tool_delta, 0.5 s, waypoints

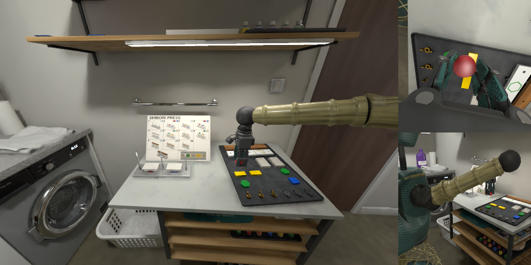R 205 410 545, 1 100 0, 3 0 100, 42. Base. Camera 540, 0 43 91, 100 0 0

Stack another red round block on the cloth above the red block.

R679521460500501500496 B500500500
